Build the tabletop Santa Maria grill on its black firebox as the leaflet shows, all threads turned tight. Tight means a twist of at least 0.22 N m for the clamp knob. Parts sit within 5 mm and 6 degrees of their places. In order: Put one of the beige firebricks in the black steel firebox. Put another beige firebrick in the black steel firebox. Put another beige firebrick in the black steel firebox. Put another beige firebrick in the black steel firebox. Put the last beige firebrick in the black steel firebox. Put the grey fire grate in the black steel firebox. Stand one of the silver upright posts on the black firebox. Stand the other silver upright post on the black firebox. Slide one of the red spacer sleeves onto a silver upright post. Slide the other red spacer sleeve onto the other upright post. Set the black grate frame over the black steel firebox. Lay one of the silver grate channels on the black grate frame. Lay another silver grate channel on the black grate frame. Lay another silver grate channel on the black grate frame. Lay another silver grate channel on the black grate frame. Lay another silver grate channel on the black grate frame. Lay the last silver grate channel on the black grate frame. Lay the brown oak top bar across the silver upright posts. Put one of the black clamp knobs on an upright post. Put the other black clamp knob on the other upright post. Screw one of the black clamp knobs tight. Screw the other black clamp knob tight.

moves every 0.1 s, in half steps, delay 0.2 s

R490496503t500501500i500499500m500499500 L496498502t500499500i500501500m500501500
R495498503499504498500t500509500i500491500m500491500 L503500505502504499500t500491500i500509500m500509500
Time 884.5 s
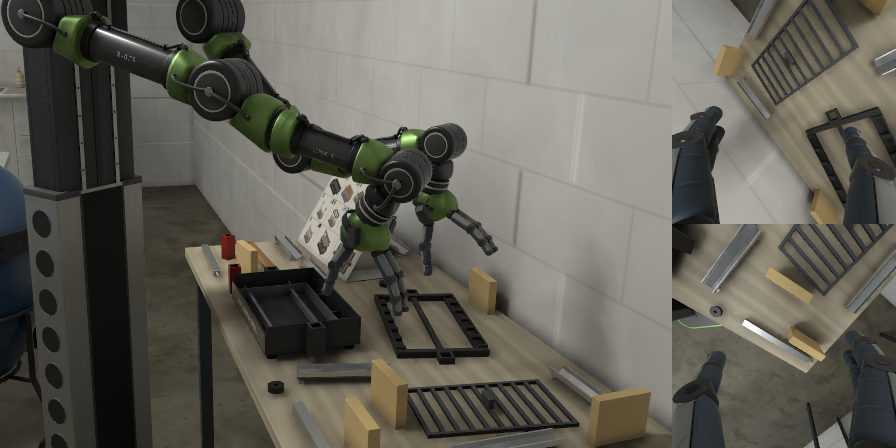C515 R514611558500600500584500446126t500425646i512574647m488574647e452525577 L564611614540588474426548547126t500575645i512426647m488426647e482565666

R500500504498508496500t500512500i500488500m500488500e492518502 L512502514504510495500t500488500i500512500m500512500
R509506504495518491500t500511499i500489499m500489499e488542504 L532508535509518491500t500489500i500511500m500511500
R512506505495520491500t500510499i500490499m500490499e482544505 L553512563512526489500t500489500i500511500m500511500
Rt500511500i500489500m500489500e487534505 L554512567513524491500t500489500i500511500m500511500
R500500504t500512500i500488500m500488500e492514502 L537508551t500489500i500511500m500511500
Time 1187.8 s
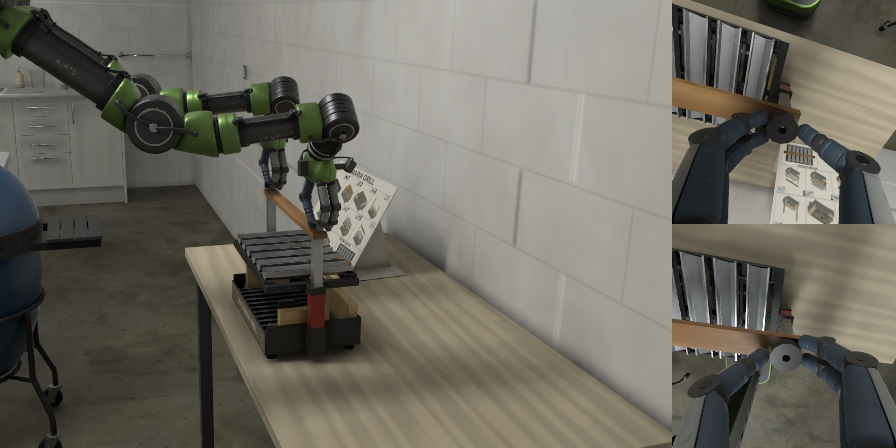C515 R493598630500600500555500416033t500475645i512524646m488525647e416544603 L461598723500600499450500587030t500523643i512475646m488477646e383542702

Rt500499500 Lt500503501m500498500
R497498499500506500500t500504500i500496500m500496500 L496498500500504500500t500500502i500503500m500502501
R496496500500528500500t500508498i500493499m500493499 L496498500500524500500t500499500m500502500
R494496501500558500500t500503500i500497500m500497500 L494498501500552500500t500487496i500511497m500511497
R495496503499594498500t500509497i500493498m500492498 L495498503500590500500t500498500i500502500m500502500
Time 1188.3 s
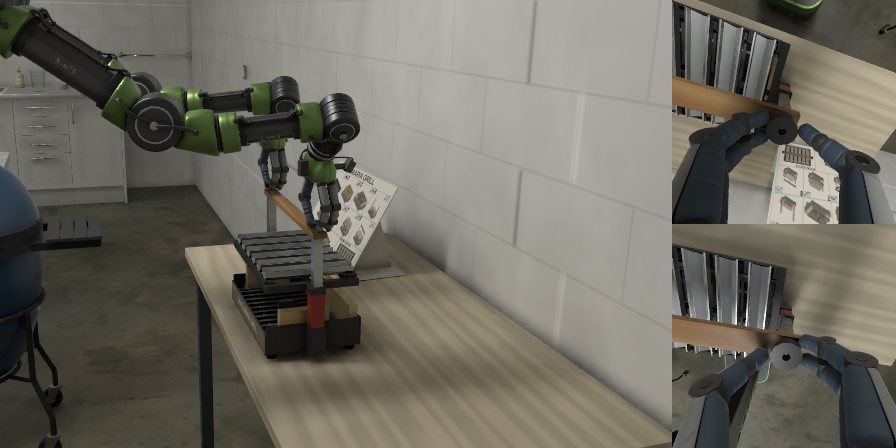C515 R493598630500600500555501416031t500476645i512524647m488524647e416543603 L461598723500600499450500586030t500524645i512476646m488477646e383541702

R496496505500624500500t500515494i500489496m500487495 L495496503499620498500t500487496i500511497m500510497
R497496504500642500500t500514495m500487496 L497496504499640498500t500477490i500520493m500518494
R499496503502652499500t500512496i500491497 L497496504502650499500t500474488i500522491m500520492
R499496503502654499500 L499498503502654499500t500477490i500521492m500518493
R498496501501652497500i500492498 L499498503503652496500t500481492i500519493m500515494
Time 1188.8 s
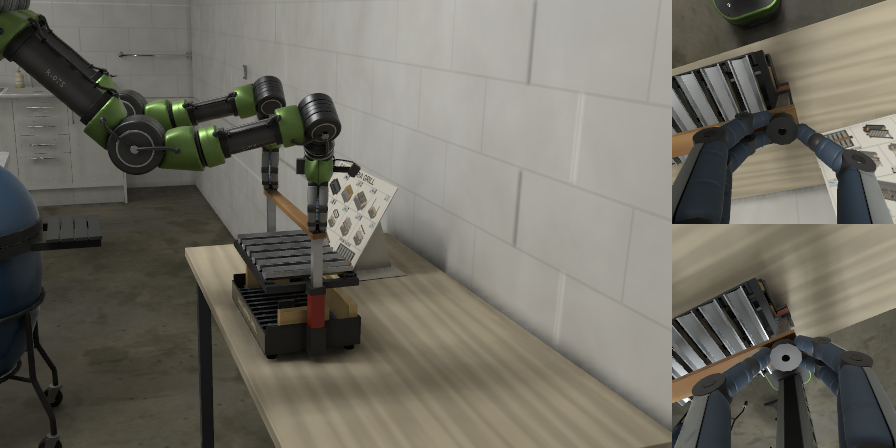C515 R493598630499600499490499400024t500480644i512519646m488522646e407554601 L461598723499600498512502599023t500520644i512478646m488481645e375552701

R498496501501636497500t500511497 L500498500502634495500t500483493i500517494m500514495
R498498501503610496500t500508498i500494499m500491498 L500498500500606496500t500487496i500512496m500510497
R499496503503550496500t500503499i500498499m500497499 L501498502500548496500t500496499i500504499m500503499
R500496504501486497500t500499500i500501500m500501500 L501498502499488498500t500501500i500499500m500499500
R497496504500424500500t500498500i500502500m500502500 L499498503500428500500t500502500i500498500m500498500
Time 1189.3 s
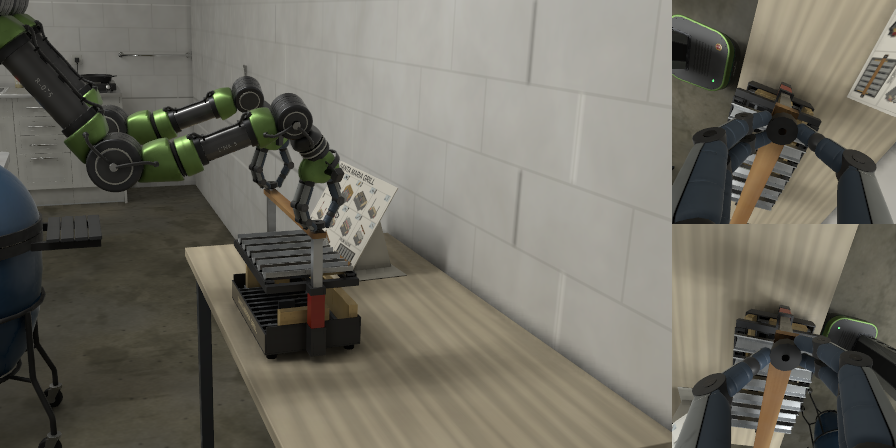C515 R493598630499600500416500446024t500479644i512519646m488522647e396563603 L462598723499600500585501553023t500520644i512478646m488481646e364562703

R497496504500384500500t500497500i500502500m500503500 L497496504500386500500t500502500i500498500m500498500
R497496504500360500500 L497496504502362499500
R495496503502350499500i500501499 L495496503502350499500
R495496503502346499500 L495496503502346499500
R494496501502346499500 L494496501503348501500
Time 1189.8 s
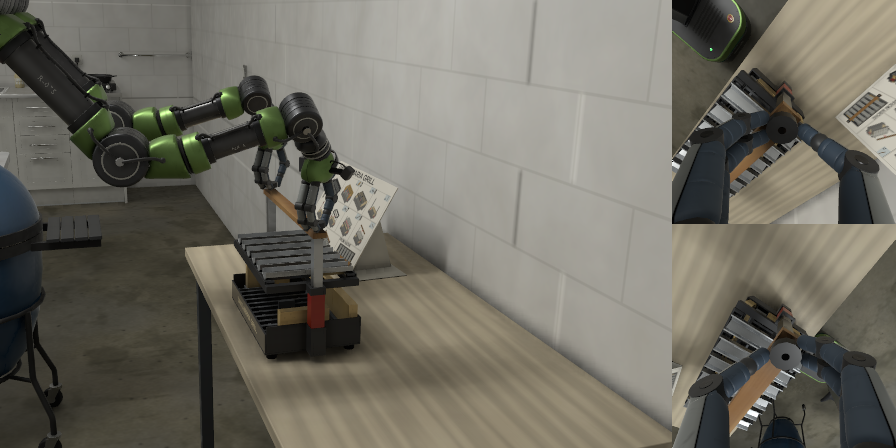C515 R493598630499600499456499410031t500476645i512523646m488525647e400560602 L462598724499600498546502589030t500523644i512476646m488478646e368559702

R496496500504362500500t500501500 L496496500504366500500m500498500
R496496500503388501500t500502501i500498501m500495500 L496496500503394501500t500499501i500503500m500501501
R496496502503450501500t500502500i500499500m500496499 L494496501503452501500t500490498i500509498m500508498
R495494503503514501500t500513496i500490498m500487497 L495496503501512502500t500477491i500519494m500519494
R496494505500576500500t500521491i500484495m500483494 L495496503500572500500t500474488i500522492m500521492
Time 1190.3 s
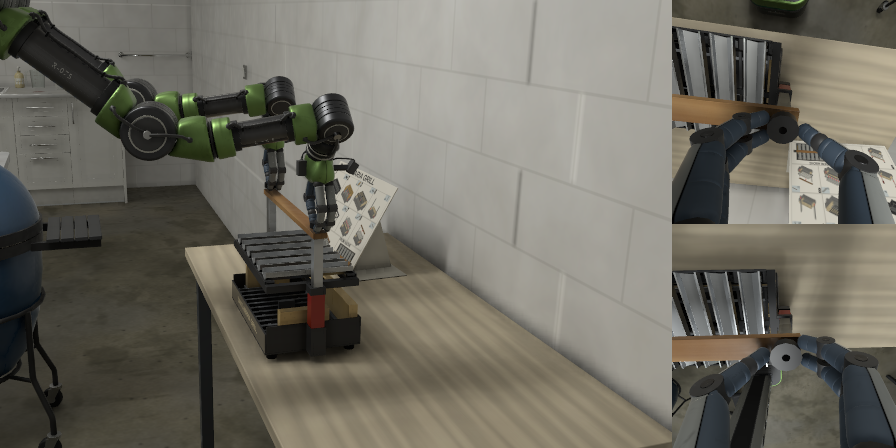C515 R493598630500600500544500410029t500477645i512523646m488524647e413547602 L461598723500600499460501592029t500523645i512477646m488478646e380545702

R496494502500618500500t500513495i500490497m500487496 L497496504500614500500t500480491i500518494m500516494
R497494504500640500500t500512496 L497496504499640498500t500485494i500515495m500513496
R499494503502650499500i500492498 L499496503502650499500t500489496i500512496m500510497
R499494503502654499500t500510497m500488497 L499496503501654497500i500511497
R498496501501652497500i500493498m500489497 L498498501503652496500t500488496i500512497m500511497
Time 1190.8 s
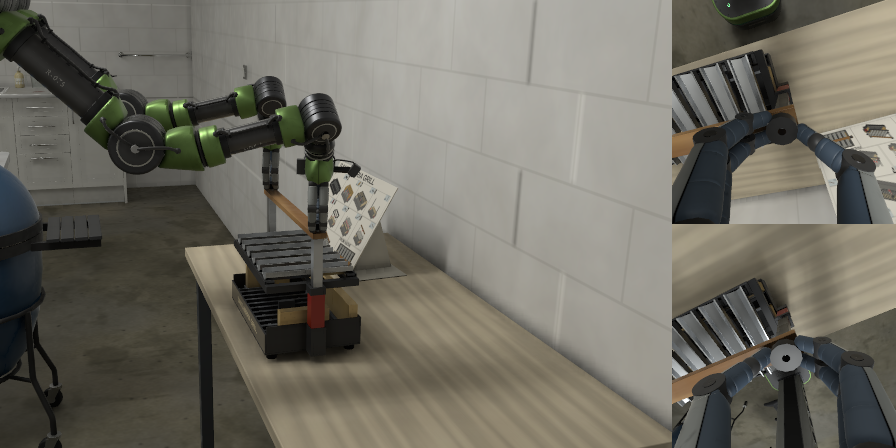C515 R493598630499600499490499400024t500480644i512519645m488522646e407554601 L462598723499600498513502599023t500520644i512479646m488481646e375552701

R498498501501638497500t500509497m500490497 L498498501503634496500t500486495i500513496
R496498502503610496500t500507498i500495499m500492498 L496498502503606496500t500489497i500510497m500509498
R498496501503550496500t500503499i500498499m500497499 L497498504501548497500t500496499i500503499m500503499
R497496504501486497500t500499500i500501500m500501500 L499498503499488498500t500501500i500499500m500499500
R497496504500424500500t500498500i500502500m500502500 L499496503499428498500t500502500i500498500m500498500
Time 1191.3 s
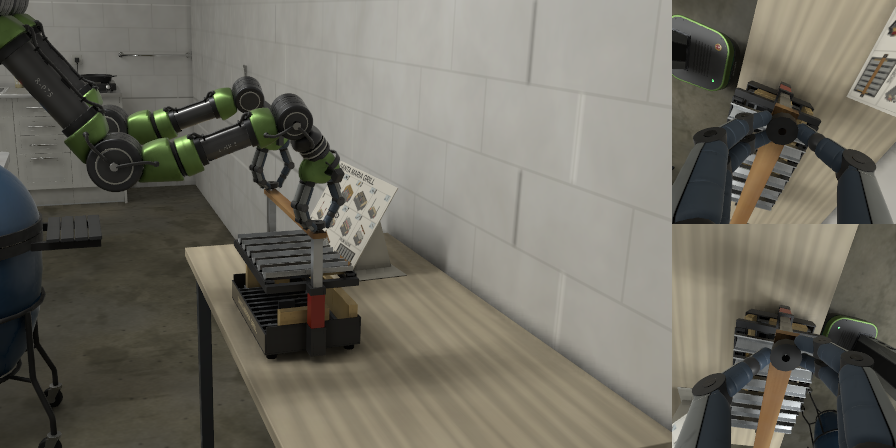C515 R493598630499600500416499446024t500479644i512520646m488522647e396563603 L462598723499600500585501553024t500520644i512479646m488480646e364562703

R497496504500384500500t500497500i500503500m500503500 L496496502500386500500t500502500i500497500m500497500
R497496504500360500500 L496496502500362500500
R496496502502350499500 L496496502502350499500
R496496502502346499500 L496496502503346501500t500501500m500498500
R494496501504348498500 L496496500504348500500
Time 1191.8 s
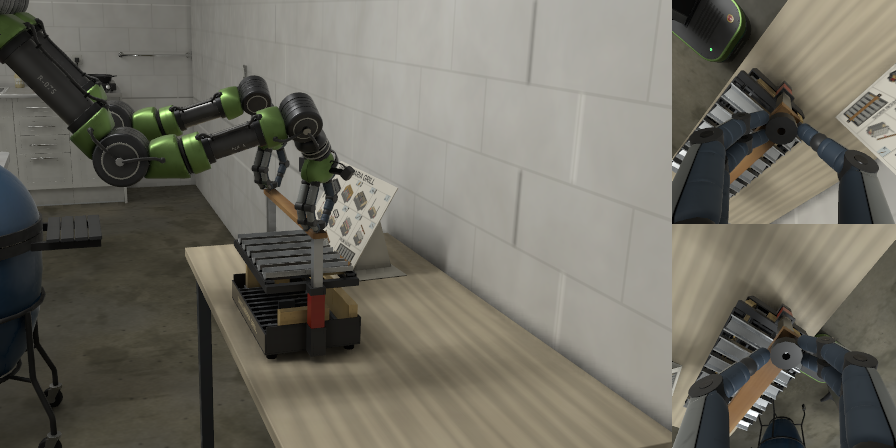C515 R493598630499600499456499410031t500476644i512524646m488525647e400560602 L461598724499600498546502589030t500523644i512475646m488477646e367559702

R494496501504362500500 L494496501504364500500m500499500
R494496501503388501500t500502501i500497501m500495500 L494498501503394501500t500498501i500504500m500503500
R495494503503448501500t500502500i500498500m500496499 L492496502503452501500t500498500i500503500
R495494503500514500500t500513496i500489497m500487496 L495496503501512502500t500487496i500511497m500511497
R496494502500576500500t500524489i500480493m500480492 L495496503500572500500t500476489i500519493m500518493
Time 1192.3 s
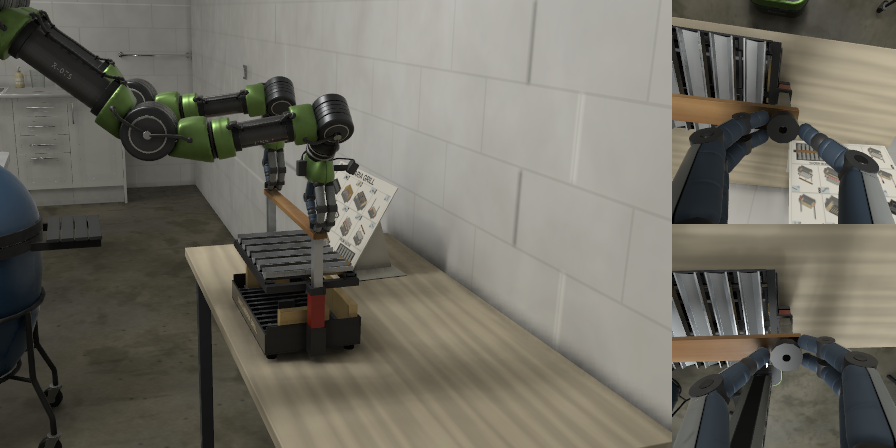C515 R493598630500600500544500410030t500477645i512523646m488524647e413547602 L462598723500600499460501592030t500524645i512476646m488477646e380545701

R496494502500618500500t500518493i500486496m500484495 L497496504500614500500t500482492i500515494m500514495
R498492501502642499500t500512496i500490497m500488497 L497494504499640498500t500483494i500516495
R499492503502652499500 L499494503501650497500m500514496
R499494503502654499500t500511497i500491498m500489497 L498494501501654497500t500482493i500518494m500515495
R499494503502652499500t500511497m500490497 L498496501503652496500t500480492m500516495
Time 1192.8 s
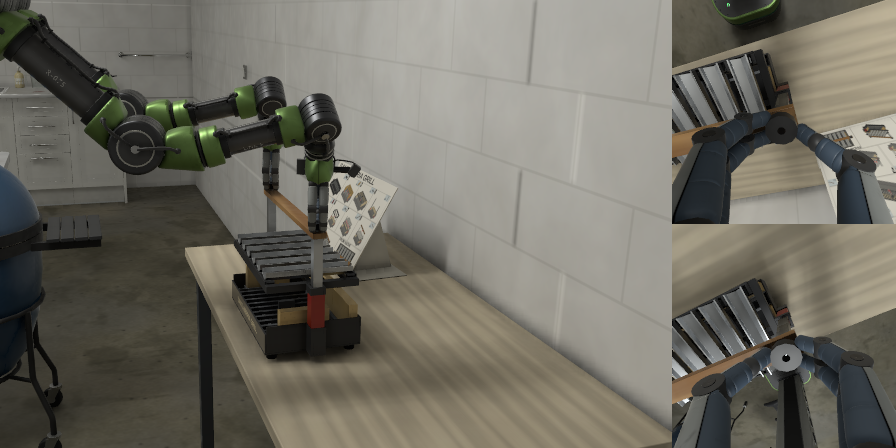C515 R493598630499600499490499401024t500480644i512520646m488521646e407554601 L462598723499600498512502599024t500520644i512478646m488480645e375552701

R498496501503636496500 L498496501503636496500t500481493m500515495
R496496502503610496500t500507498i500494498m500492498 L498496501503606496500t500486495i500513496m500511496
R496496502501550497500t500502499i500498499m500497499 L498496501501548497500t500495499i500504499m500504499
R497496504501486497500t500499500i500501500m500501500 L498496501499488498500t500501500i500499500m500499500
R497496504500424500500t500498500i500502500m500502500 L499496503499428498500t500502500i500498500m500498500
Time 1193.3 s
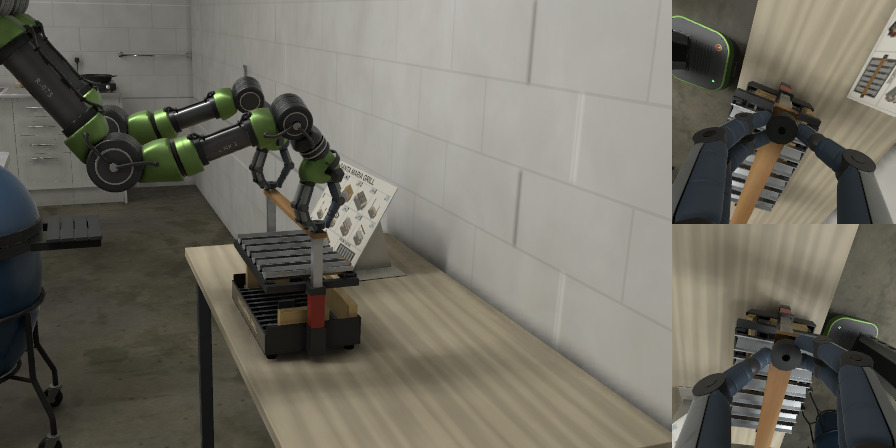C515 R493598630499600500416500446025t500479644i512520646m488522647e396563603 L462598723499600500585501553024t500520644i512478646m488480646e364562703

R497496504500384500500t500497500i500503500m500503500 L497496504499386498500t500502500i500498500m500498500
R497496504500360500500 L497496504502362499500
R496496502502350499500t500499500 L496496502502350499500
R496496502502346499500 L496496502503346501500
R494496501504346498500 L496496500503348501500
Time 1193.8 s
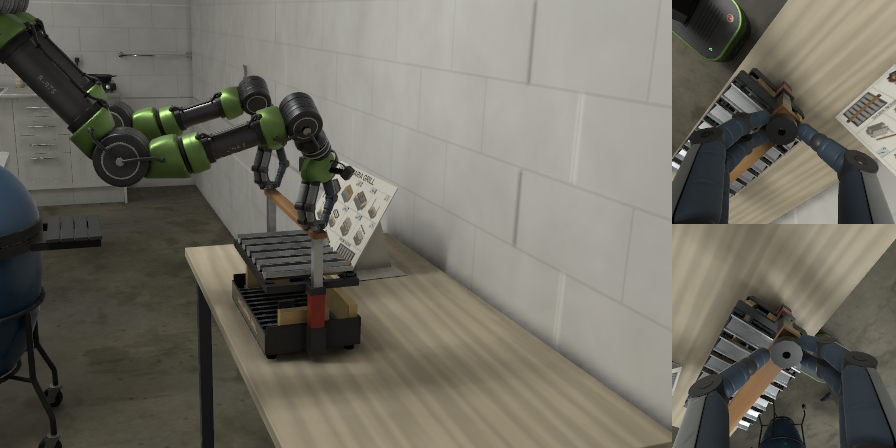C515 R493598630499600499456499410032t500476645i512524647m488525647e400560602 L461598724499600498546502589030t500523644i512475646m488477646e367559702

R496496500504362500500 L494498501503366501500
R494498501503384501500t500499500i500501500m500501500 L494498501503390501500
R494496501503422501500t500498501 L494498501503428501500
R494496501 L494496501503460501500
Ri500501500
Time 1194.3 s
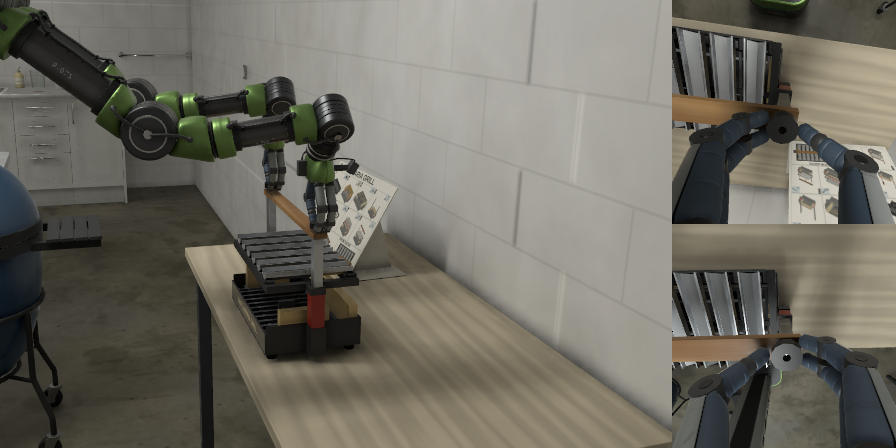C515 R493598630500600500544500410033t500475645i512525647m488526647e413547602 L461598723500600499459501591030t500523644i512475646m488477646e381545702

R495498498500494500500t500499500 Lt500500499
Lm500499500
hold
hold
Lt500500501
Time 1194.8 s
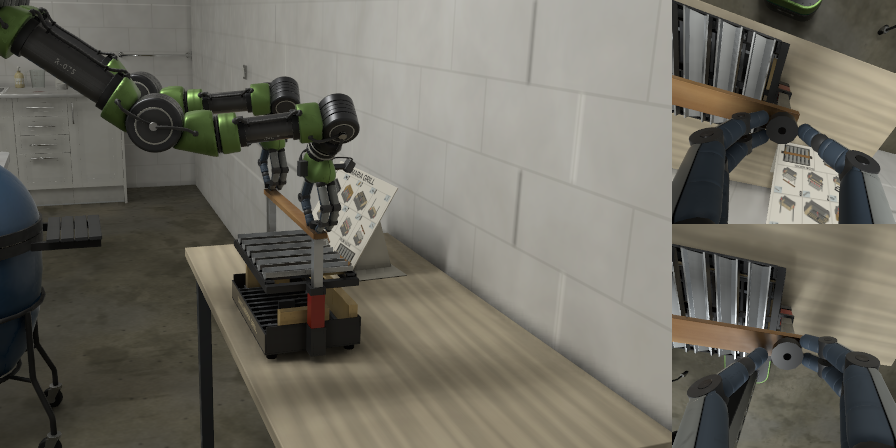C515 R493598630500600500556500417036t500473645i512526647m488526647e416543603 L461598723499600500449500586030t500523644i512475646m488477646e383541702

R496496502500504500500t500504500i500496500m500495500 L496498500499504498500t500500502i500504500m500503500
R496496500500522500500t500504499i500497499m500496499 L494498501499522498500t500499501i500503500m500502500
R496496500500548500500t500515495i500488496m500488496 L494496501499548498500t500487496i500512497m500511497
R496496500500586500500t500526489i500479493m500479492 L494496501500584500500t500496499i500503499m500503499
R496496502500618500500t500527487i500478492m500477491 L496496502500616500500t500485494i500512496m500512496
R497494504500640500500t500525488 L497496504500638500500t500476489i500520493m500520493
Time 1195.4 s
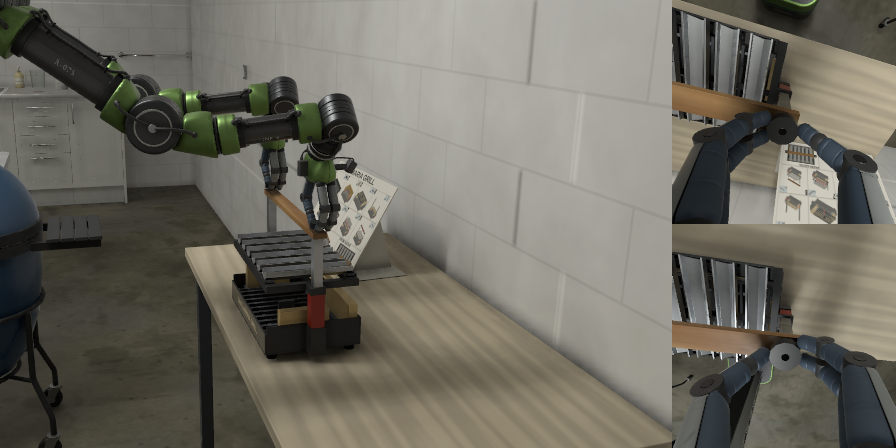C515 R493598630500600500548500412026t500478644i512522645m488522646e415545602 L461598723500600500457500590026t500522644i512479646m488478646e382544702

R497494504502650499500t500523490i500480493m500480493 L499496503502648499500t500477490i500519493m500519493
R497494504502652499500t500522491i500482494 L499496503502652499500t500479492i500517494m500518494
R499496503502650499500t500521492m500482494 L499496503501650497500t500481493i500516495m500517495
R499496503503632496500t500519492i500483494 L498496501503630496500t500482493i500515495m500516495
R497496504503602496500t500514495i500488496m500487496 L498496501503602496500t500487495i500511496m500512496
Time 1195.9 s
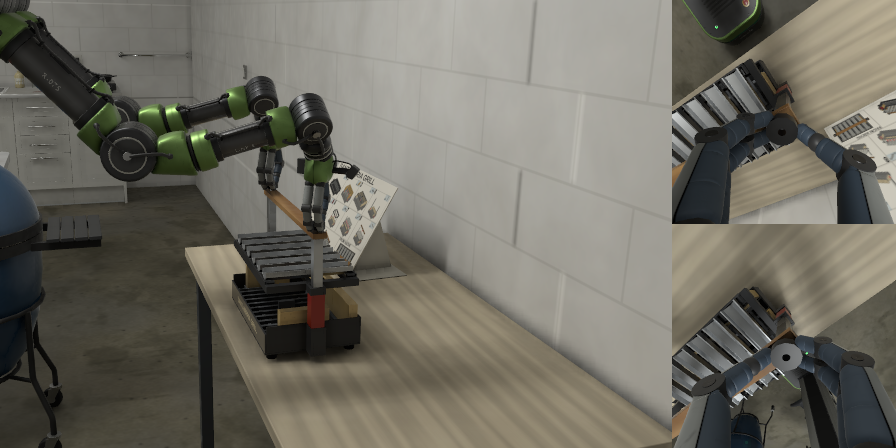C515 R493598630499600499465499406023t500480643i512520645m488520646e403558601 L462598723499600498539502592023t500520644i512480646m488479646e370557701

R497496504501546497500t500505499i500496499m500495499 L499496503503546496500t500495499i500504499m500504499
R497496504501488497500t500499500i500501500m500501500 L499496503501490497500t500501500i500499500m500499500
R497496504500430500500t500498500i500502500m500502500 L499496503500430500500t500502500i500498500m500498500
R497496504500388500500i500502500m500502500 L496496502500388500500t500502500i500498500m500498500
R496496502500362500500 L496496502500364500500
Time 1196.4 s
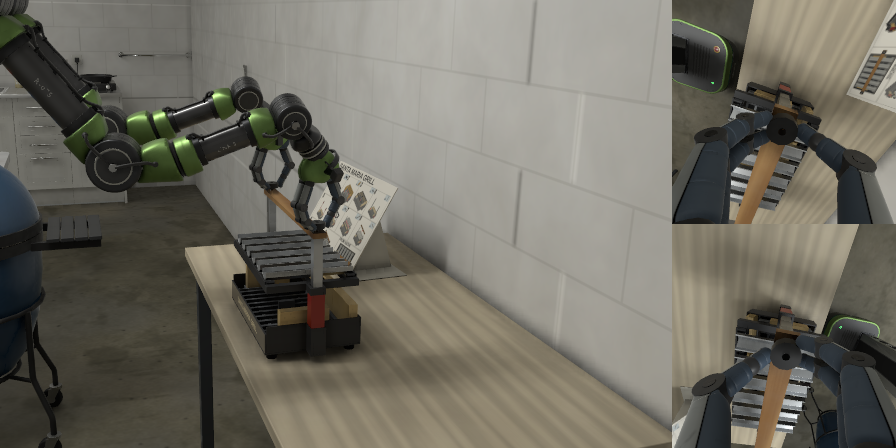C515 R493598630500600500420500440026t500479644i512522646m488521646e396563603 L462598723500600500583500556026t500522644i512479646m488478646e363562703

R496496502502352499500 L495498503502352499500
R496498502502346499500 L496498502502348499500
R496498500503350501500 L496498500503350501500i500498500m500499500
R496496500503368501500 L494496501503368501500t500502500
R494496501503398501500t500500501i500497500 L494496501503398501500t500499501i500502500m500503500
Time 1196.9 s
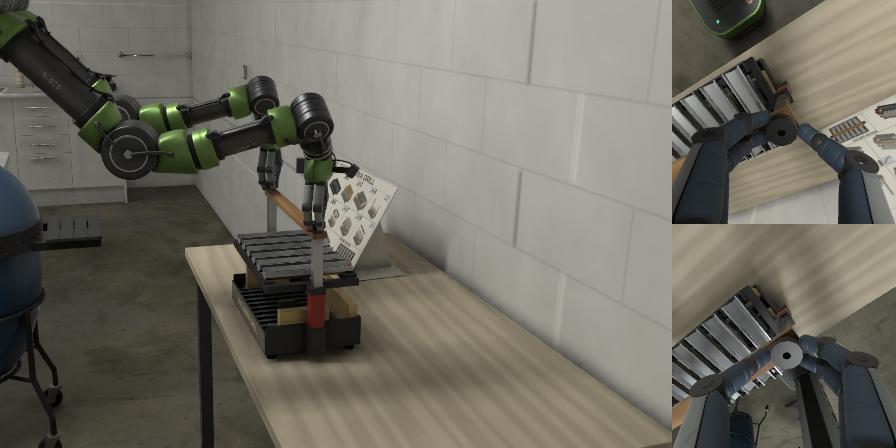C515 R493598630500600499490499401029t500477644i512524646m488523646e406555601 L461598723500600498515502599030t500524644i512477646m488476646e373554701

R494496501503452501500t500504500i500496500m500495499 L493496504503454501500t500490498i500510498m500509498
R493496504502510499500t500517494i500486496m500485495 L495496503503512501500t500499501i500503500m500502500
R495494503500570500500t500528486i500477491m500476491 L495496503500570500500t500493498i500506499m500505499
R496494502500612500500t500526487i500479492 L496496502500612500500t500482493i500514495m500513496
R498494501500638500500t500523490i500481493m500479493 L497496504500636500500t500477490i500519493m500517494
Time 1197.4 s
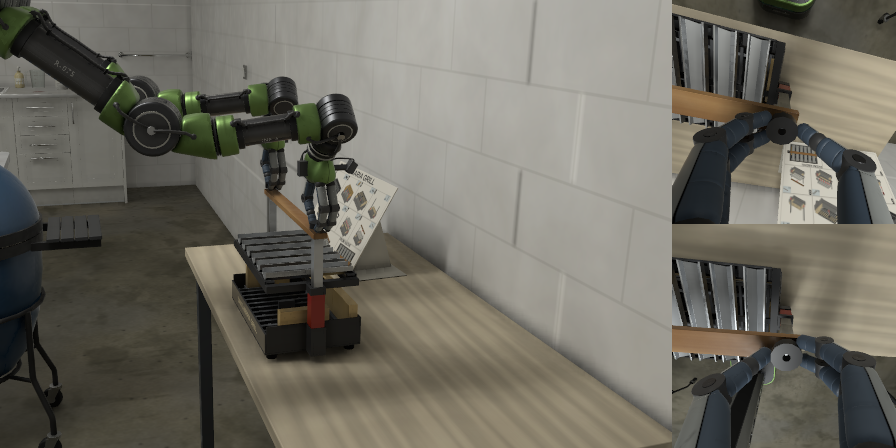C515 R493598630500600500546500411025t500479644i512521646m488522646e414546602 L461598724500600500458500591027t500522645i512478646m488479646e381544702

R499494503502650499500t500521491i500482493m500480493 L499496503502648499500t500483493i500516494m500512495
R499494503502654499500t500519492i500483494m500481494 L499496503501652497500t500486495i500514496m500511497
R499494503504650498500t500518493i500484495m500482494 L498496501501650497500t500488496i500512496m500509497
R496494502503632496500t500517493i500485495m500483494 L498496501501632497500t500489497i500512497m500508498
R496496502503602496500t500513495i500489496m500487496 L498498501503602496500t500493498i500509498m500506499
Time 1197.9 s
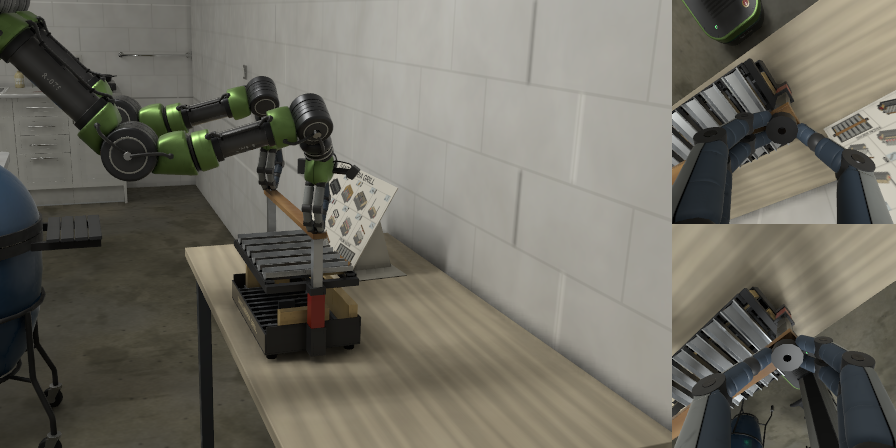C515 R493598630499600499465498406024t500480644i512521646m488521646e403558601 L462598723498600499539502592023t500520644i512479646m488481646e370557701

R496496502501546497500t500505499i500496499m500496499 L499496503500546496500t500497499i500503499m500502499
R499494503501488497500t500499500i500501500m500501500 L499496503501490497500t500500499i500499500m500499500
R497494504500430500500t500498500i500502500m500502500 L497496504499430498500t500501500i500498500m500498500
R497496504500388500500i500502500m500502500 L496496502500390500500t500502500i500497500m500497500
R495496503500362500500 L496496502500364500500t500502500
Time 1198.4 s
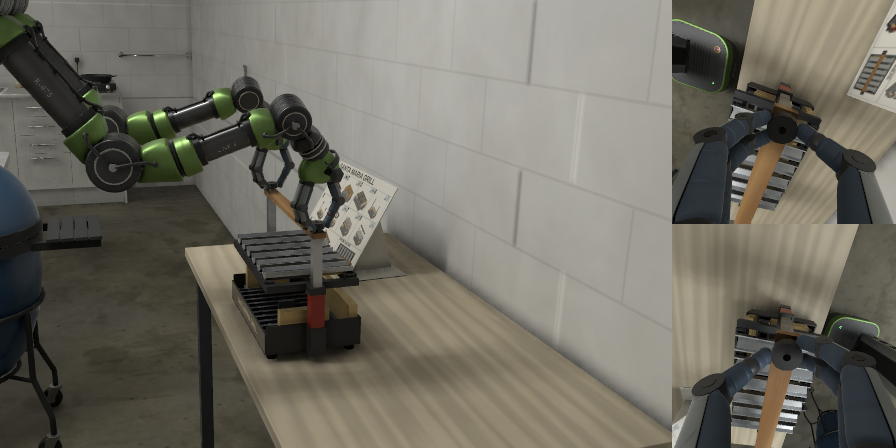C515 R493598630500600500420500440027t500479644i512522646m488523646e396563603 L462598723499600500583501556026t500522645i512477647m488480646e363562703

R495498503502352499500 L496498502502352499500
R495496503502346499500 L496498502502348499500
R496496500504350500500 L496498500504350500500m500499500
R496496500504368500500 L494496501504370500500t500501500m500498500
R496496500503398501500t500500501i500497500m500497500 L494496501503398501500t500498501i500504500m500502501
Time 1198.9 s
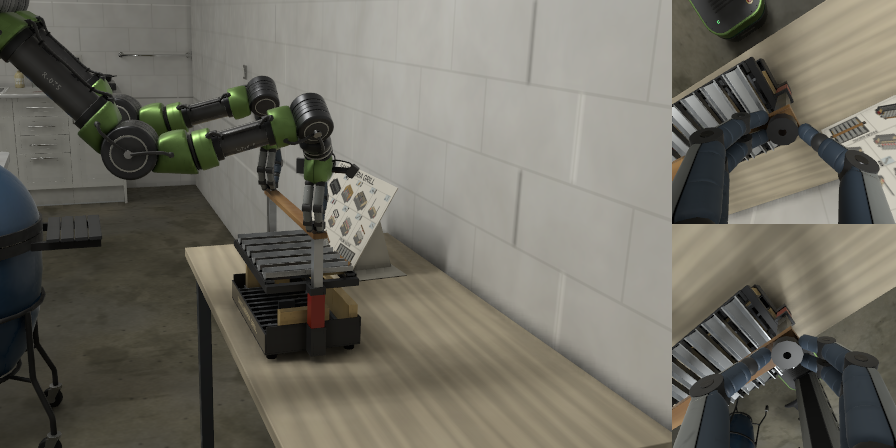C515 R493598630500600499490499401030t500478644i512524646m488524647e406555601 L461598724500600498515502599031t500524644i512475647m488477646e373554701

R495496503503454501500t500501500m500497499 L494496501503454501500t500494499i500507498m500506499
R495496503500510500500t500515495i500488496m500487496 L495496503500510500500t500482493i500516495m500516495
R495496503500570500500t500527488i500479492m500478492 L495496503500570500500t500478490i500519493m500518493
R496494502500612500500t500528486i500478491m500475490 L497494504500612500500t500482493i500516495m500514496
R496494502500638500500t500525488i500480493m500476491 L497494504500636500500i500517495m500514496
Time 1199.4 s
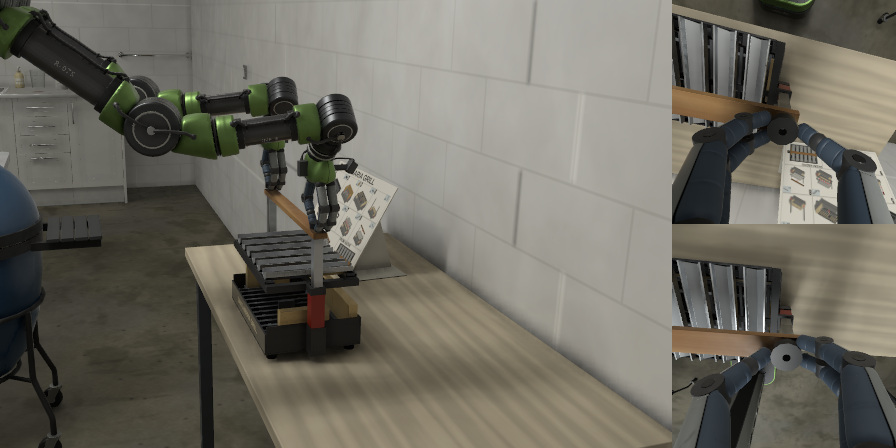C515 R493598630500600500546500411025t500479644i512521646m488522646e414546602 L461598724500600500459500591025t500521644i512478646m488480646e381544702

R497494504502650499500t500521491i500483494m500478492 L499494503502648499500t500485495i500515495m500512496
R499494503502652499500t500519492i500485495m500480493 L499496503501652497500t500490497i500511497m500508497
R499494503503650496500t500517493i500486495m500481494 L498496501501650497500t500490497i500510497m500507498
R498496501503632496500t500516494i500487496m500482494 L498496501503630496500m500508498
R498496501503602496500t500512496i500490497m500487496 L498496501503600496500t500492497i500508497m500506498
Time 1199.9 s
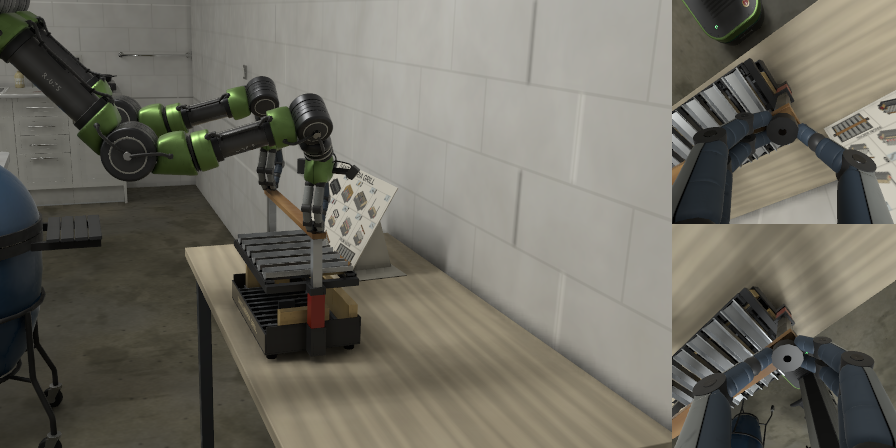C515 R493598630499600499465499406022t500481643i512520645m488522646e403558601 L462598723499600498539502592024t500520644i512479646m488481646e370557701

R498496501501546497500t500504499i500497499m500495499 L496496502501546497500t500497499i500503499m500502499
R497494504499490498500t500499500i500501500m500501500 L496496502501490497500t500501500i500499500m500499500
R497496504500430500500t500499500i500502500m500502500 L497496504500432500500t500502500i500498500m500498500
R496496505500388500500t500498500i500502500m500502500 L497496504500390500500t500503500i500497500m500497500
R495496503500362500500 L496496502500364500500t500502500i500498500
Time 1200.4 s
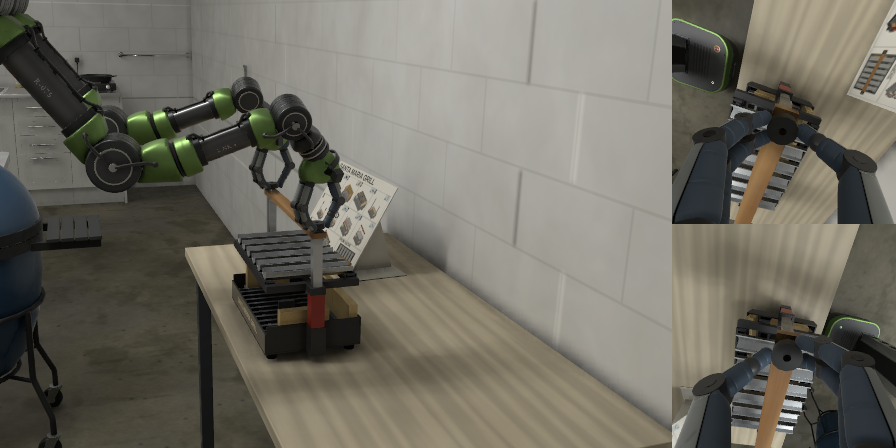C515 R493598630500600500420500440025t500480644i512521646m488523647e396563603 L462598723500600500583501556026t500522644i512478646m488480646e363562703

R495496503502350499500t500500499 L495498503502352499500
R496496502502346499500 L495498503503348501500m500498500
R496496502503350501500 L494498501503350501500t500501500i500499500m500498500
R496498500503368501500t500499501i500501500 L496496500503368501500t500502501m500498500
R494498501503394501500 L496496500503394501500
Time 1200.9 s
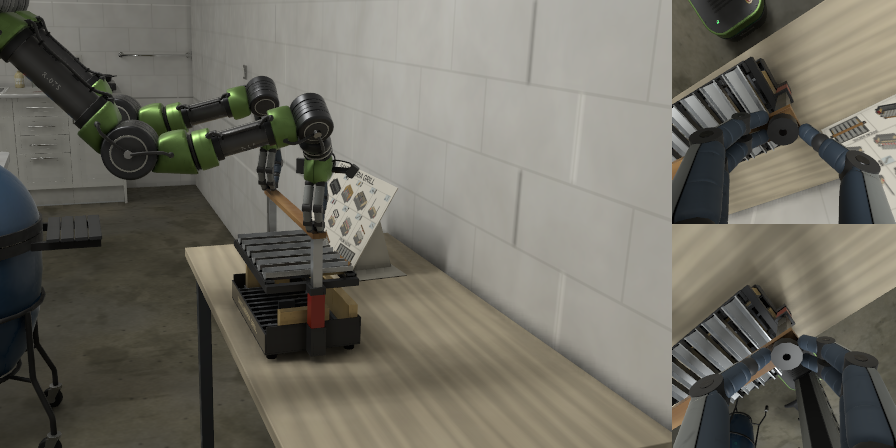C515 R493598630500600499490499400029t500478643i512523646m488525647e406555601 L461598724500600498515502599032t500524644i512475646m488477646e373554701

R494496501503430501500 L494496501503432501500
hold
hold
Rt500499500 L494498501500494500500t500501500m500499500
L496498500500498500500
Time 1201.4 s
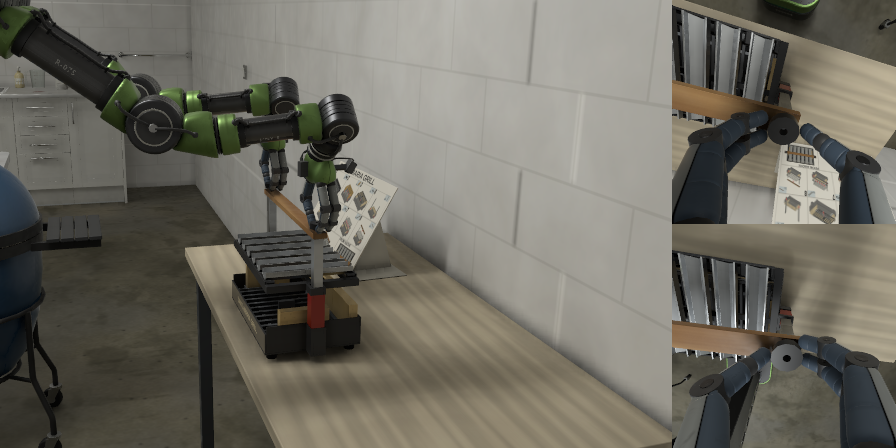C515 R493598630500600500554500416031t500477644i512524646m488525647e416544603 L461598723500600500451500587035t500526645i512474646m488475646e383542702

hold
R497498499500504500500t500502501i500497501m500496500 L498498501500504500500t500496500i500504500m500503500
R496498500500524500500t500502500i500498500m500497499 L496498502500520500500i500505500m500504500
R495496498500550500500t500513496i500490497m500488497 L495498503500542500500t500496500m500504500
R494496501500588500500t500524489i500481493m500480493 L495498503499576498500t500497499
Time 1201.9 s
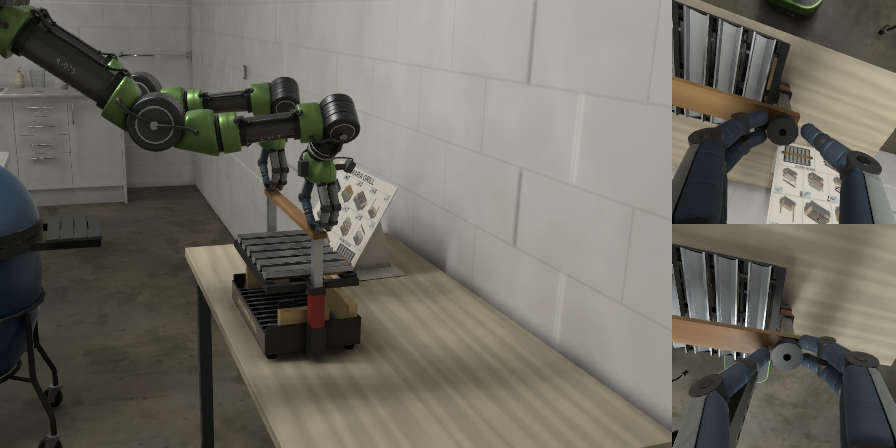C515 R493598630500600500556500417031t500476645i512524646m488525647e416543603 L461598723500600500449500586035t500526645i512475646m488475646e383541702

R496496502500618500500t500522490 L495496503499604498500t500488496i500509497m500509498
R497494504500640500500t500520492i500486496 L497496504500622500500t500481493i500515495m500514496
R497494504502650499500t500518493i500487496m500482494 L497496504502630499500m500514495
R497494504501654497500t500515495i500489497m500484495 L499496503502634499500
R499496503501652497500t500516494i500488496m500483494 L498496501501632497500t500487495i500512496m500512496
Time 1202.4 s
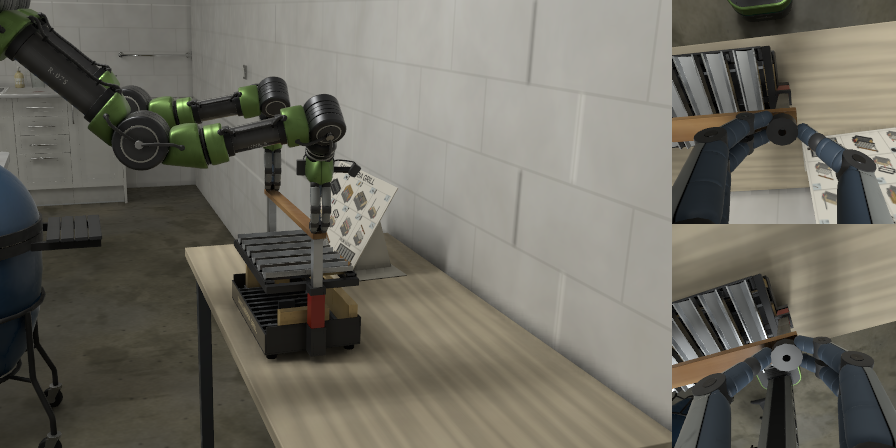C515 R493598630499600499504499400023t500481643i512519645m488522646e408553601 L461598723499600499495501600024t500521644i512480646m488479646e376551701

R499496503503634496500t500515495i500489497m500484495 L498496501501616497500t500487496i500511497
R499496503503604496500t500511497i500492498m500488497 L497498499501590497500t500491497i500508498m500509498
R499496503501546497500t500504499i500497499m500496499 L498496501501540497500t500497499i500503499m500503499
R497496504501488497500t500499500i500501500m500501500 L498496501502490499500t500501500i500499500m500499500
R497496504500428500500t500498500i500502500m500502500 L497496504502438499500t500502500i500498500m500498500
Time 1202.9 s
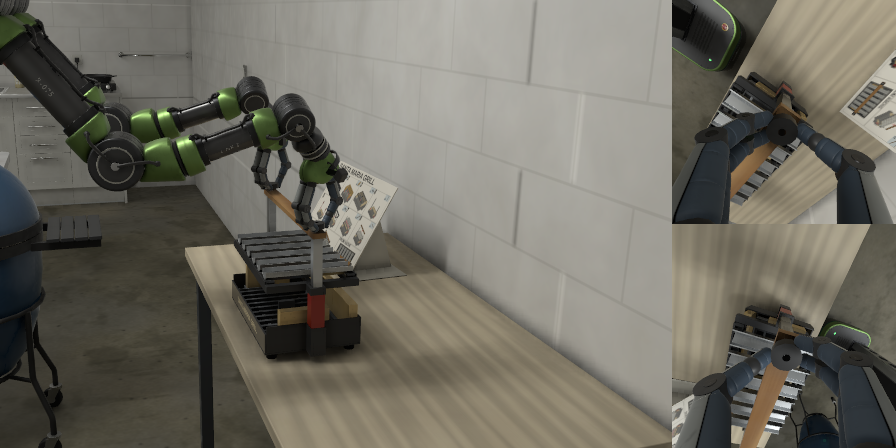C515 R493598630499600500422500437023t500480644i512519646m488522646e397563603 L462598723499600499568501573024t500521644i512480646m488479646e365560702

R496496505500388500500t500498500i500502500m500502500 L496496502500402500500t500502500i500497500m500497500
R495496503500362500500 L495496503500380500500t500502500
R495496503502350499500t500499499 L495498503502370499500
R496496502502346499500 L496498502503366501500i500499500
R496496502503348501500 L496498500503368501500t500502500i500498500
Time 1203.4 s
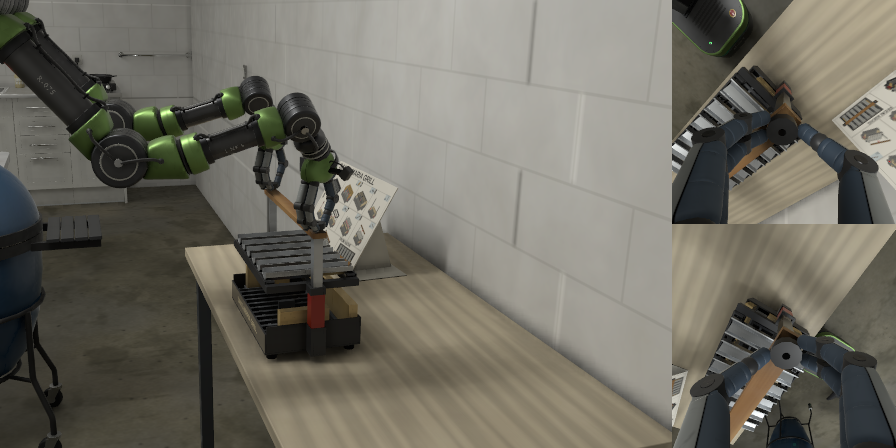C515 R493598630499600499451499413030t500477645i512523646m488525647e400560602 L461598724500600499541501591031t500524645i512477646m488475646e369557702

R496498500503366501500i500501500 L496498500503384501500
R496498500503396501500t500501502i500498501m500496500 L494496501503410501500t500497501i500503500m500504500
R494496501503452501500t500503500i500496499m500495499 L495496503503458501500t500497500m500503500
R495494503502512499500t500517494i500485495m500484495 L495496503500510500500t500486496i500512497m500511497
R495494503500572500500t500526488i500478492m500478492 L495496503500562500500t500497499i500503499m500503499
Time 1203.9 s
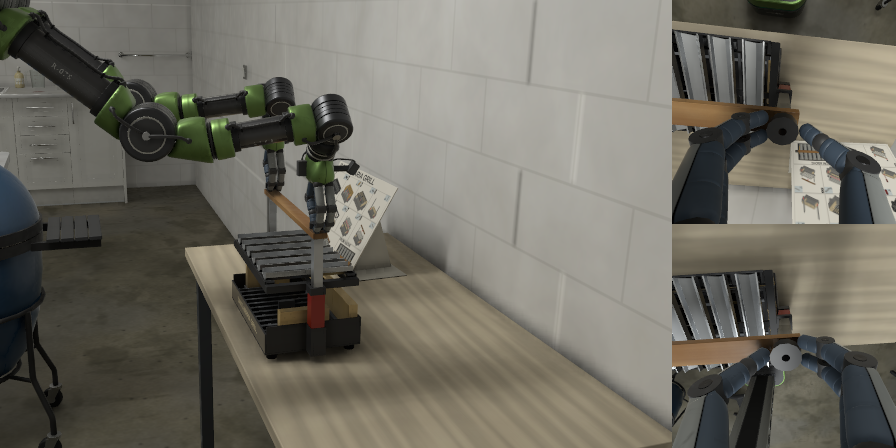C515 R493598630500600499541499409030t500477644i512523646m488525647e414547602 L462598723500600499462500593033t500525645i512475646m488476646e381545701

R496494502500614500500t500519492i500485495m500483494 L496496502499598498500t500490497i500509497m500507498
R499492503500638500500t500516494i500488496m500485495 L496496502500620500500t500483493i500515495m500512496
R499492503502650499500t500514495i500489497m500487496 L496496502500630500500t500487496i500512497m500509498
R499494503504654498500t500513496i500490497m500488496 L497496504502634499500
R498494501503652496500 L498496501501632497500t500490497i500511497m500507498
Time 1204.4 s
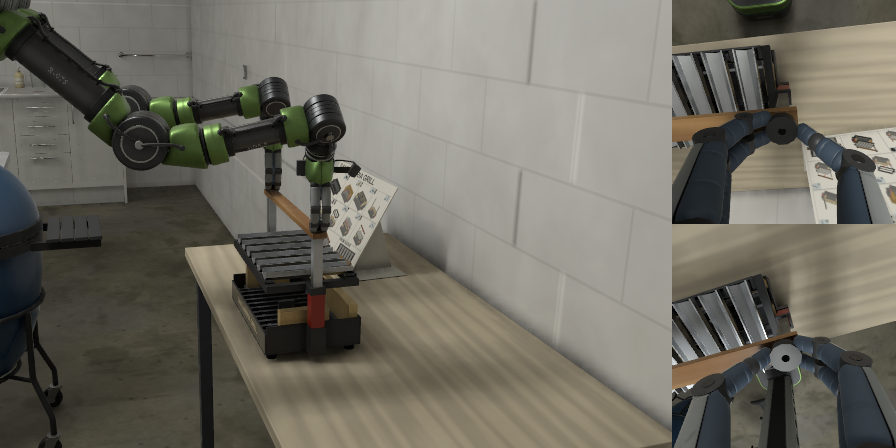C515 R493598630499600499503499400023t500480644i512519645m488521646e408553601 L462598723500600499494501600024t500520644i512478646m488480645e376551701

R498496501503632496500t500512496i500490497m500488496 L496496502501616497500m500508498
R496496502501604497500t500508498i500494498m500492498 L496498502501590497500t500492497i500509497m500506498
R497496504501546497500t500503499i500498499m500497499 L496498502501542497500t500497499i500503499m500502499
R497494504502488499500t500499500i500501500m500501500 L497496504501490497500t500501500i500499500m500499500
R497494504500428500500t500498500i500502500m500502500 L496496502500438500500t500502500i500498500m500498500
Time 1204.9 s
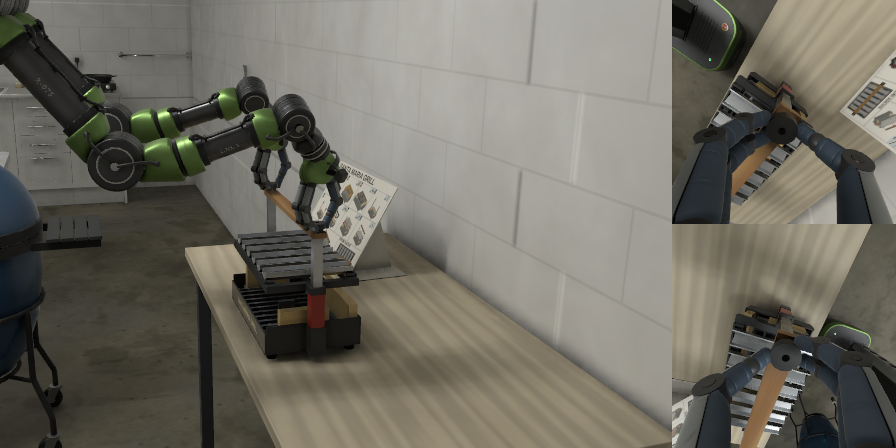C515 R493598630499600500422499437024t500479644i512519646m488522646e397563603 L462598723499600499568501573024t500520644i512478647m488480646e365560702

R496494505500388500500t500498500i500502500m500502500 L496496502500402500500t500503500i500497500m500497500
R496496505500362500500 L496496502500380500500
R495498503502350499500 L496498502502370499500
R496498502502346499500 L496498500503366501500m500498500
R496498500504348498500 L496498500503368501500t500501500
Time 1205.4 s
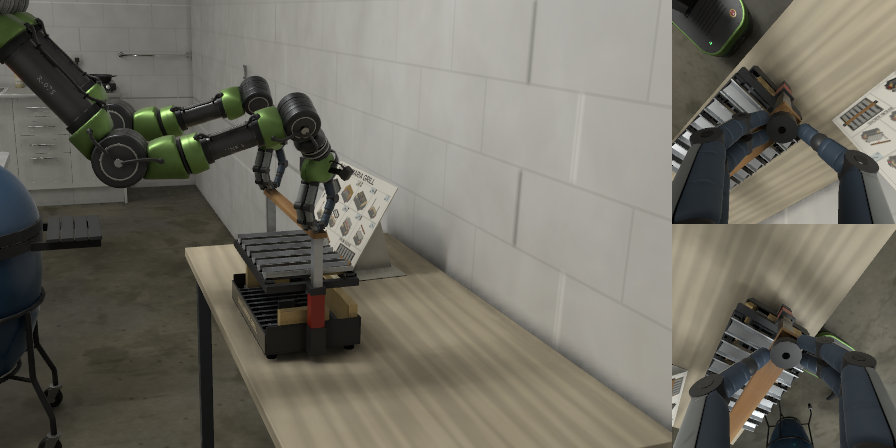C515 R493598630499600499451499413030t500477644i512523646m488524647e401560602 L461598724500600499541501591031t500524645i512475647m488477646e369557702

R496496500504366500500 L494496501503384501500t500502500
R496496500503396501500t500501501i500498500m500496500 L494496501503410501500t500498501i500504500m500503501
R494496501503452501500t500506499i500495499m500494499 L495496503503460501500t500497500i500504499m500502500
R495494503501512502500t500519493i500485495m500484495 L495496503500510500500t500486496i500512497m500511497
R495494503500572500500t500526488i500479492m500479492 L495496503500562500500t500497499i500503499m500503499
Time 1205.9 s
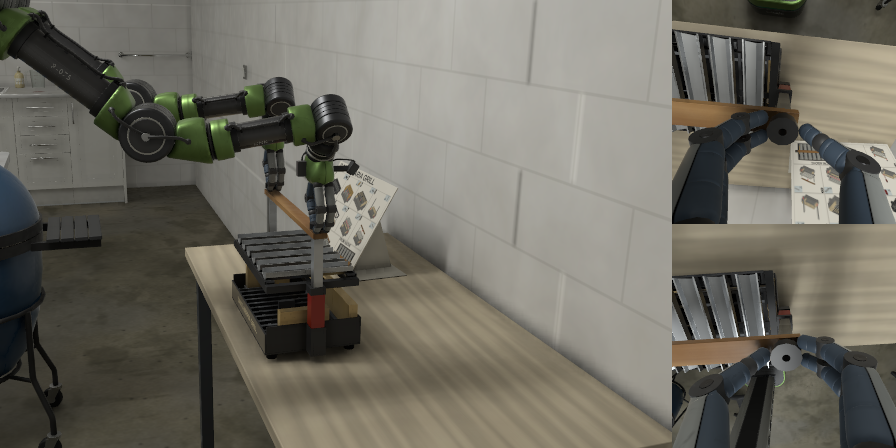C515 R493598630500600500541500409030t500477645i512523646m488524647e413547602 L461598723500600499462500593033t500525645i512475647m488476646e381545702

R497494504500614500500t500521490i500482494m500482493 L496496502500598500500t500489496i500509497m500510497
R497494504500638500500t500519493i500484495m500483494 L496496502500620500500t500481493i500516495m500516495
R499492503502650499500t500516494i500486496m500484495 L497496504500630500500t500479491i500517494m500517494
R499494503502654499500m500485495 L499496503501634497500t500481492
R498494501503652496500 L499496503501632497500t500483493i500514495m500515495
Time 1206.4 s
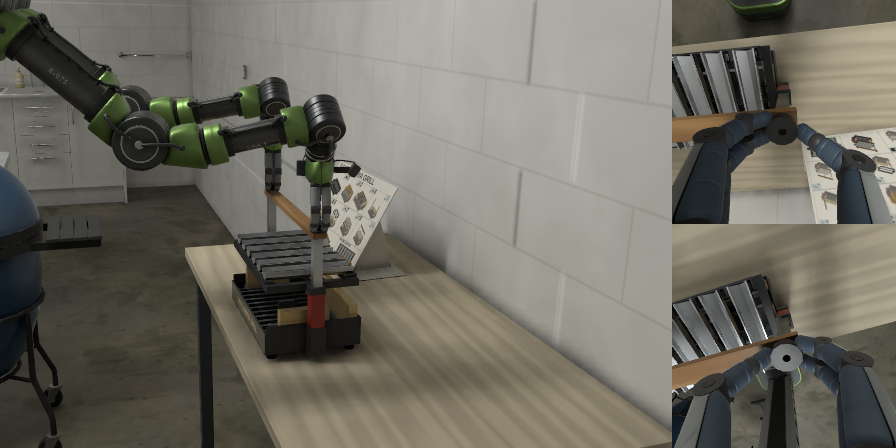C515 R493598630500600499504499400023t500481643i512520646m488521646e408553601 L462598723499600499494501600024t500520644i512479646m488479646e376551701

R498496501503634496500t500514495i500487496m500486496 L498496501501616497500t500485495i500513496m500514496
R496496502503604496500t500510497i500491497m500490497 L496496500501590497500t500489496i500510497m500510497
R496496502501546497500t500504499i500497499m500497499 L496496502501540497500t500496499i500503499m500504499
R497494504500488500500t500499500i500501500m500501500 L497496504502490499500t500501500i500499500m500499500
R497494504500428500500t500498500i500502500m500502500 L497496504502438499500t500502500i500498500m500498500
